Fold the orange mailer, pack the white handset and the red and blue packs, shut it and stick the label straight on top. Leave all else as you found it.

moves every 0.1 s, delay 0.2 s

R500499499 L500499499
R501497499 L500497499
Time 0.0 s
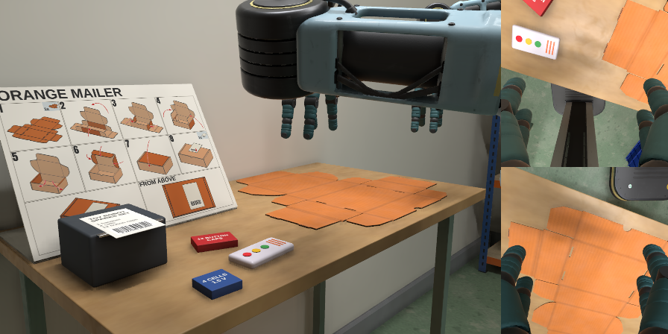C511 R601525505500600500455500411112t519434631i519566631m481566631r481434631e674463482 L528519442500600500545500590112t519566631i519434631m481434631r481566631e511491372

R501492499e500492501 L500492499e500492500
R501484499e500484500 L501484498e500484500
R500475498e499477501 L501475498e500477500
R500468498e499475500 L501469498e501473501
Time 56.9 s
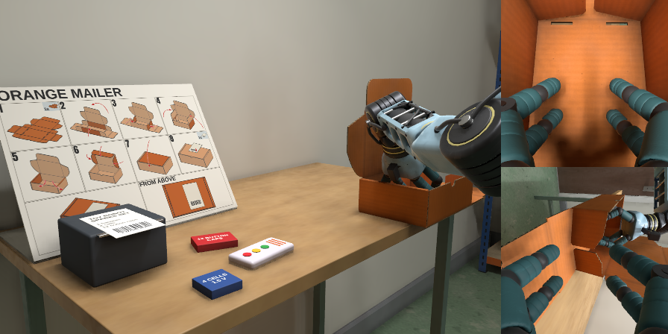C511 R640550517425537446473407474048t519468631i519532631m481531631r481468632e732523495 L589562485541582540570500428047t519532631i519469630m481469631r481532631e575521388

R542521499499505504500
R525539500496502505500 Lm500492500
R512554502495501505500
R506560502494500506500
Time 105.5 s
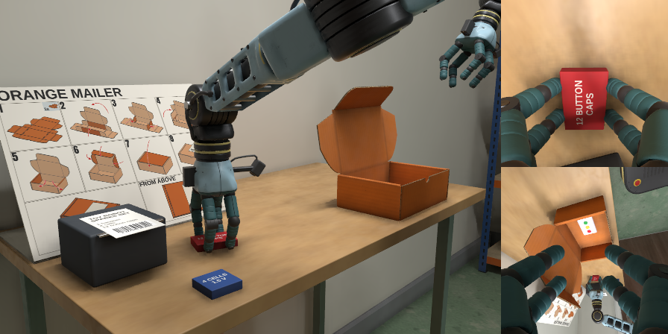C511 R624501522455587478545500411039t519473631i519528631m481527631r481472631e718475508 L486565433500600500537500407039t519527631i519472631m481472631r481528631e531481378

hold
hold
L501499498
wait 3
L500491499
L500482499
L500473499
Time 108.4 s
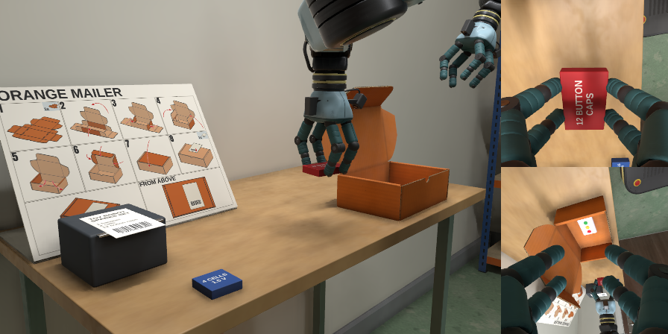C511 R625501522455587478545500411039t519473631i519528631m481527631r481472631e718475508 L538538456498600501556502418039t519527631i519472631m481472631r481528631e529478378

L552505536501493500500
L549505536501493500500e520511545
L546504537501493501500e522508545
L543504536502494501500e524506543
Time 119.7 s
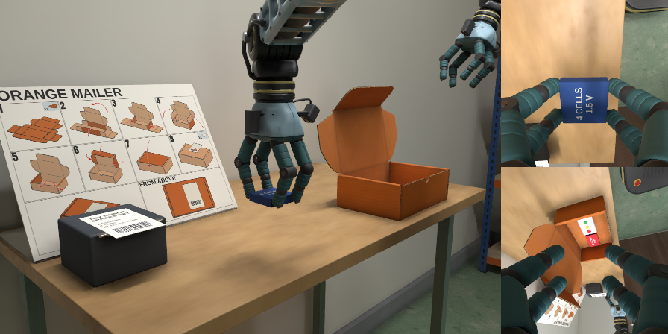C511 R624501522455587478545500411039t519473631i519528631m481527631r481472631e718475508 L512541418499600501565501424043t519529631i519470631m481470631r481530631e533466346

L548499550501499500500
L548499550501499500500
L548499550501499501500
L548499551501499501500
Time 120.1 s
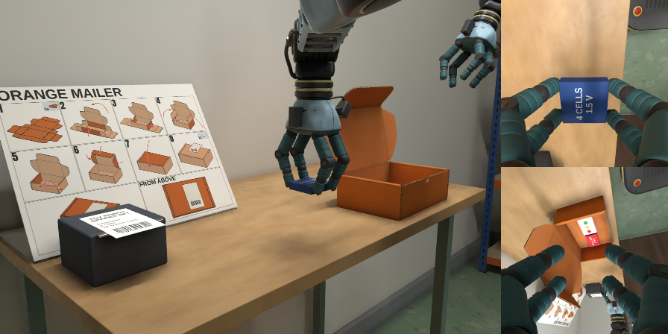C511 R624501522455587478545500411039t519473631i519528631m481527631r481472631e718475508 L529541435499600501566502425043t519529631i519470631m481470631r481530631e530473359

L548499551
L548499550501499500500e511515557
L548499550502499500500
L547499549
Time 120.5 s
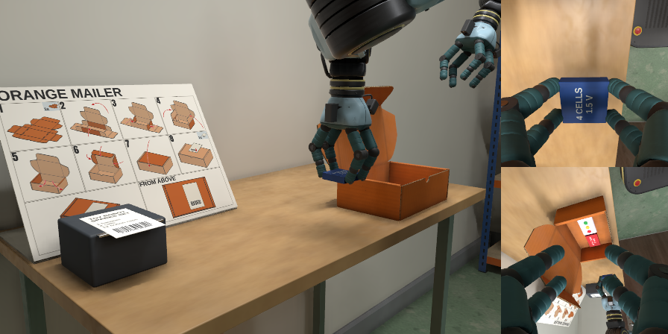C511 R625501522455587478545500411039t519473631i519528631m481527631r481472631e718475508 L545541453498600501567502426043t519529631i519470631m481470631r481530631e531481377

L546500548502499501500
L545500546
L543500545
L542501543501499500500
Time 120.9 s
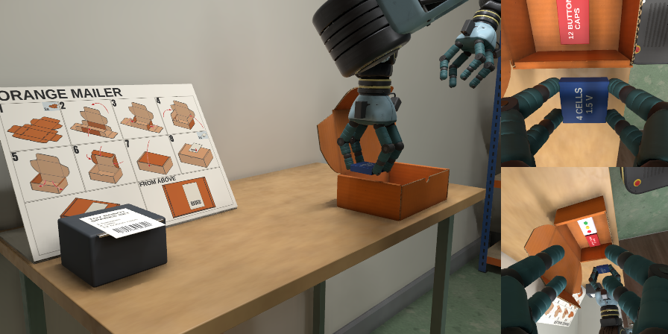C511 R625501522455587478545500411039t519473631i519528631m481527631r481472631e718475508 L561541470497600502568503426043t519529631i519470631m481470631r481530631e537485397

L540501542502499500500e532498545
L540502541e534495543
L539502540
L537501538502499500500
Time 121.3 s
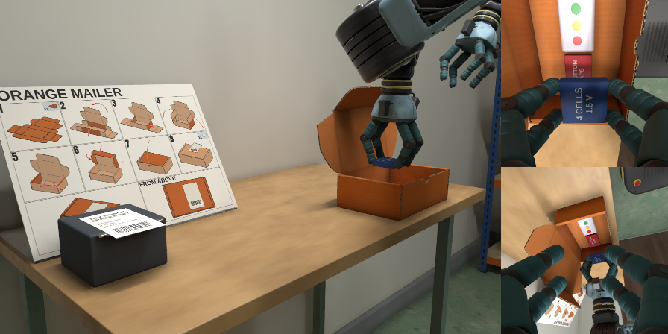C511 R625501522455587478545500411039t519473631i519528631m481527631r481472631e718475508 L576541486497600502569504427043t519529631i519470631m481470631r481530631e548487414

L526500526
L513500513
L503500503
hold
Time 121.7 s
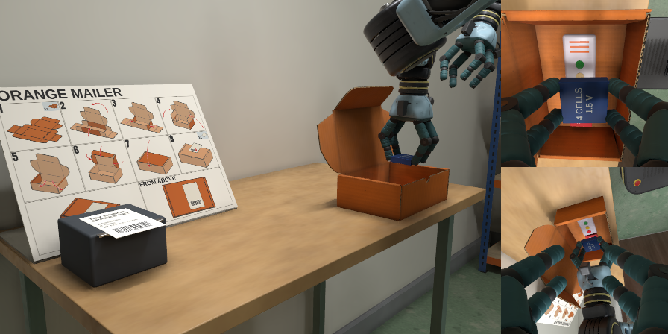C511 R625501522455587478545500411039t519473631i519528631m481527631r481472631e718475508 L589542499497600503569504428043t519529631i519470631m481470631r481530631e561484427

hold
hold
hold
hold
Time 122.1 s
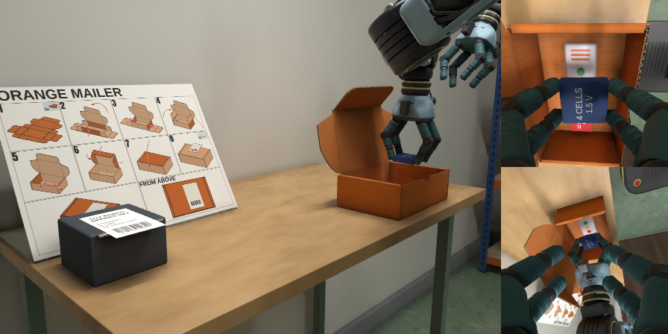C511 R625501522455587478545500411039t519473631i519528631m481527631r481472631e718475508 L590542500497600504569505428043t519529631i519470631m481470631r481530631e562484427

L499500498
hold
hold
hold
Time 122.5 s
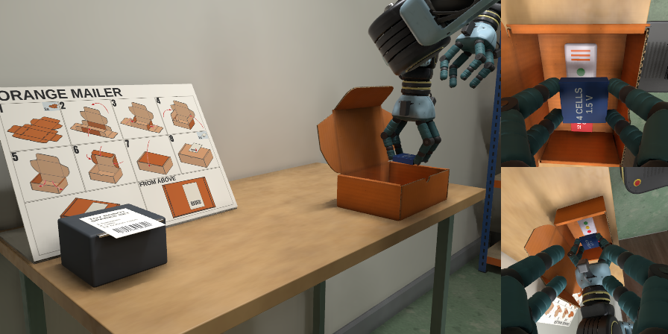C511 R625501522455587478545500411039t519473631i519528631m481527631r481472631e718475508 L590542500497600504569505428043t519529631i519470631m481470631r481530631e562484427

L499512500
L497525501
L496534501
L496533502
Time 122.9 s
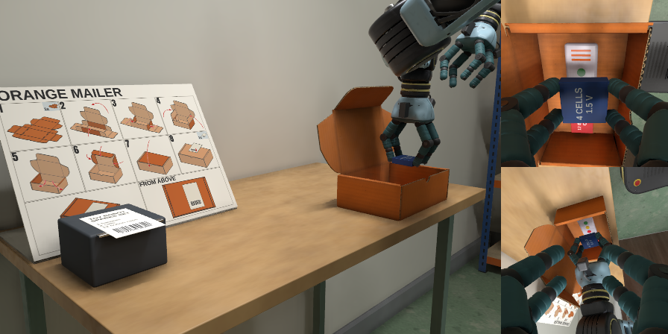C511 R625501522455587478545500411039t519473631i519528631m481527631r481472631e718475508 L589545500497600504569505428043t519529631i519470631m481470631r481530631e562485427

L498527501
L498521501
L499516500
L499513500
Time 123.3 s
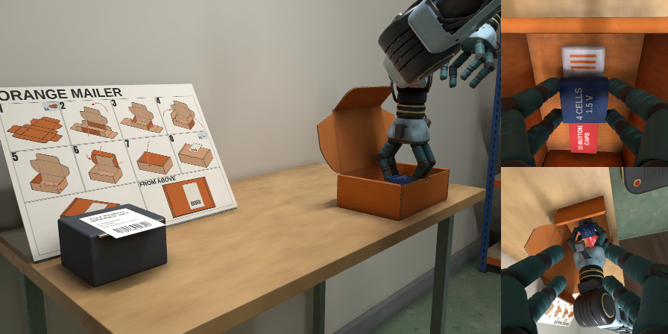C511 R625501522455587478545500411039t519473631i519528631m481527631r481472631e718475508 L588556501497600503569505428043t519529631i519470631m481470631r481530631e566487427

L499509499
L499504499
hold
hold
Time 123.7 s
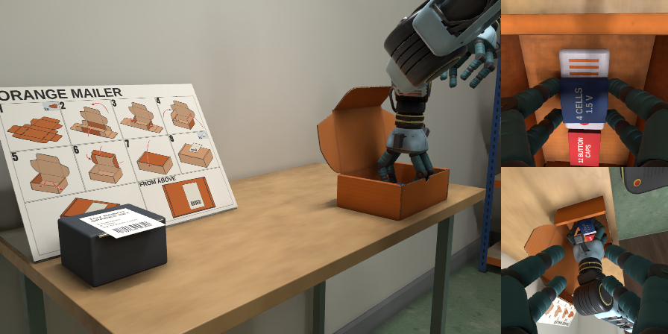C511 R625501522455587478545500411039t519473631i519528631m481527631r481472631e718475508 L588560502497600504569505428043t519529631i519470631m481470631r481530631e568489428

hold
L500499499500499500500t500496500i500507499m500507499r500493499
Lt500499500i500499500m500499500r500499500
Lt500502500i500498500m500498500r500502500
Lt500504500i500496500m500496500r500504500
Lt500508500i500493500m500493500r500508500
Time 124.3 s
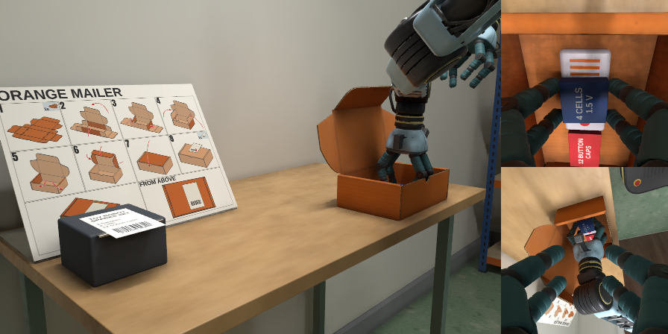C511 R625501522455587478545500411039t519473631i519528631m481527631r481472631e718475508 L588560502497600504570505429045t519530631i519469631m481470631r481530631e568489428

Lt500507500
L500499498i500496500
Lr500502500
hold
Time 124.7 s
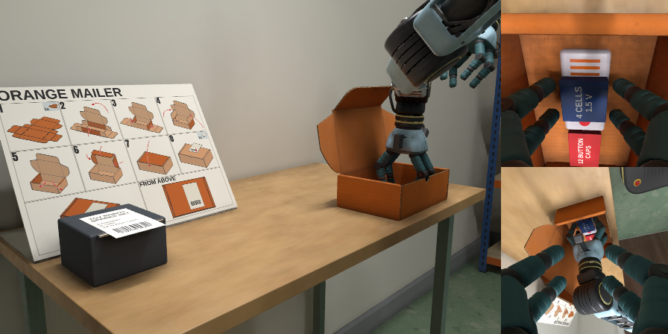C511 R625501522455587478545500411039t519473631i519528631m481527631r481472631e718475508 L588560502497600504570505429057t519536631i519463631m481464631r481536631e568489428

hold
R493503503499499500500 L502481497t500489500i500511500m500511500r500489500
R486507508497497501500 L503463495500501500500t500492500i500512499m500512499r500488499e484490500
R480510513496496501500 L501451492500503500500t500497500i500504500m500504500r500496500
R478511514495496501500 L497452488500508500500t500498499i500504499m500504499r500496499
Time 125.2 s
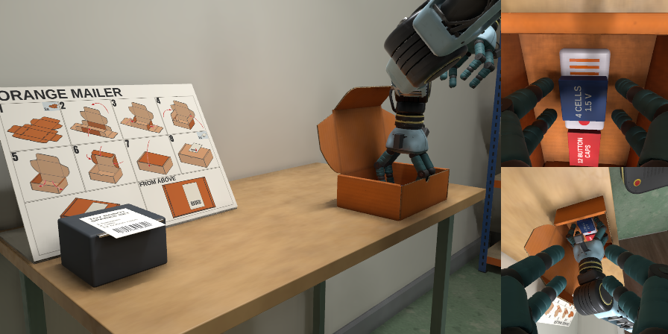C511 R624501522455587477545500411039t519473631i519528631m481527631r481472631e717475509 L588559502497600504570505429056t519536631i519463631m481464631r481536631e568489428

R478511514496497501500 L486461478499520500500t500485497i500520495m500520495r500480495
R478511513496497501500 L474471467499534500500t500496500i500503500m500502500r500498500
R478511512496497501500 L465479458499545501500t500492499i500512497m500512497r500488498
R478511512496496501500 L460483453499550500500t500505502i500492502m500492502r500508502
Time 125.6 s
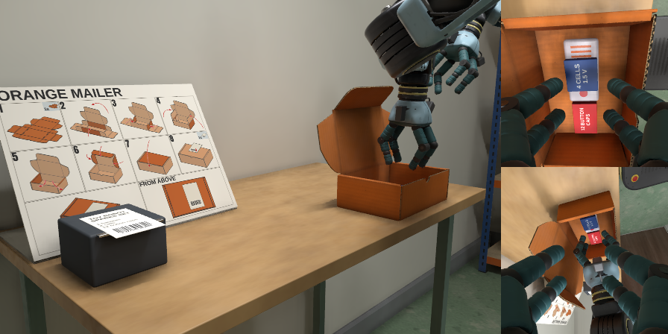C511 R617505527456585470549495413039t519473631i519528631m481527631r481472631e709478513 L587543498497600505563506423036t519527630i519475630m481475630r481525630e558485425

R478511513496496501500 L458484452499552500500e455484455
R479511514496496501500 L458485452499552501500t500505501
R479511514496496501500 L460485456500552503500
R479511513496497501500 L462485461501552505500
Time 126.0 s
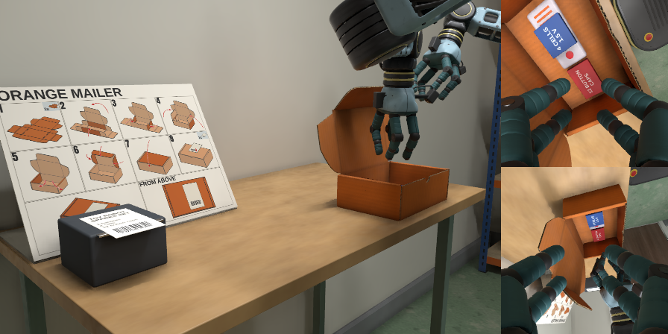C511 R610509532457582463554491416039t519473631i519528631m481527631r481472631e698483516 L574537484499600506513506401033t519525631i519477630m481476630r481524630e542482411

R478511513496497501500 L465485469504551507500
R478512513497497501500 L467484476508550510500
R479512513497496501500 L469484483512549512500
R480511512497497501500 L470484488514548514500
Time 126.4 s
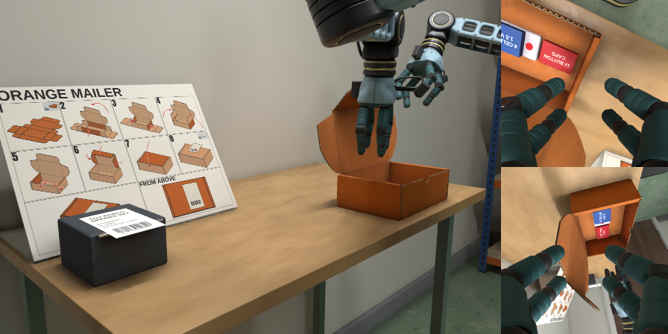C511 R603513537458579456557486419039t519473631i519528631m481527631r481472631e687485517 L561532471499600510454508412038t519527631i519473631m481473631r481527631e531475395

R486507508498498501500 L471484491515547514500
L472484494516547513500
L473485500516547508500e497485463
L474486508516548503500e498486472
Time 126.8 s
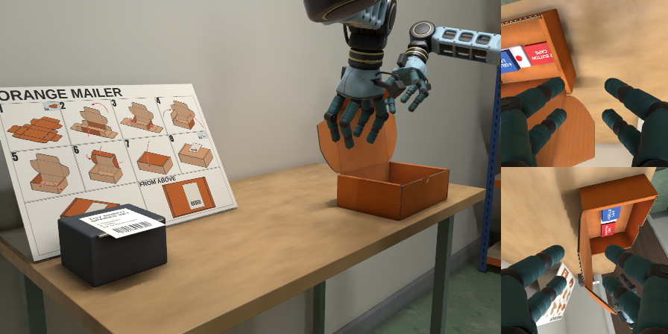C511 R596517542459577451561483423039t519473631i519528631m481527631r481472631e676485519 L550526467495596527412508453038t519527631i519473631m481473631r481527631e527470380

L474487519515548496500e499494493
L473488528515548491500
R500500500 L473488535514547487500
L476488536514545486500
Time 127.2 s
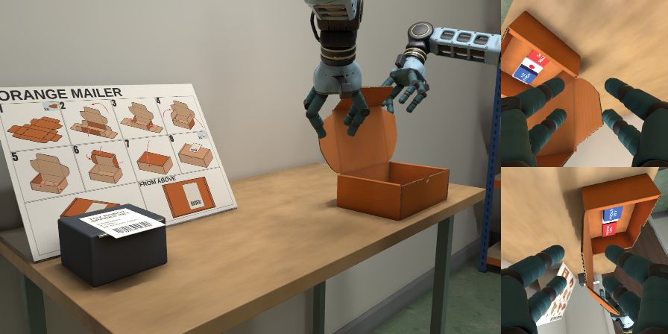C511 R595517542459577451561484423039t519473631i519528631m481527631r481472631e675485519 L541521470511589544401507509038t519527631i519473631m481473631r481527631e526465370

L486490526511532489500
L495494513
hold
L501498499501501501500
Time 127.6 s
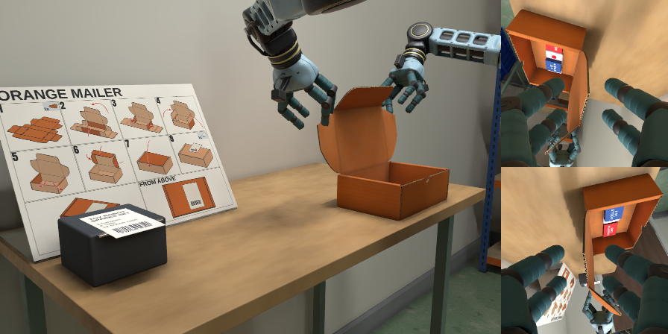C511 R595517542459577451561484423039t519473631i519528631m481527631r481472631e675485519 L534518481547578541421517559038t519527631i519473631m481473631r481527631e527469384

L501499498
hold
L500500499500500500500
hold
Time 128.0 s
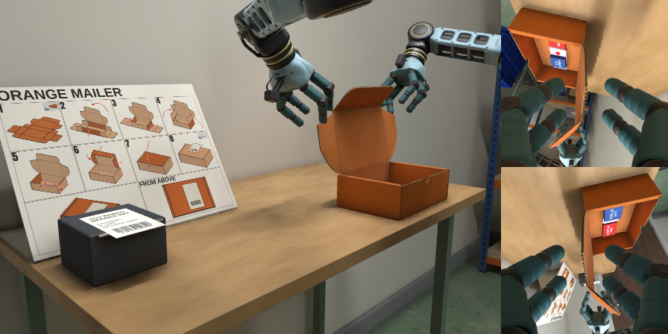C511 R595517542459577451561484423039t519473631i519528631m481527631r481472631e675485519 L534517482550577540424516563038t519527631i519473631m481473631r481527631e527470386

R501499499
L501499499
R501499500
hold
hold
